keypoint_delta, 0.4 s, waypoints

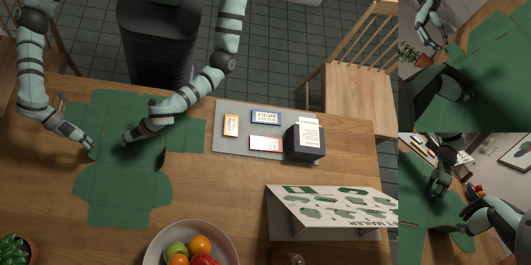R -254 894 269, 27 94 -20, 77 -33 -54, 16, tips 11 26 104, 18 55 106, 3 54 105. L -118 961 309, -3 100 -1, 91 3 42, 16, tips 11 -25 105, 18 -54 105, 3 -54 105. Base. Camera 977, 12 93 34, 99 -12 0

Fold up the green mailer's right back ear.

R472506500506500497516491490t503494501i500505500m500505500 L503512499501500503493500499t504504501i500500500m500500500 B500500500
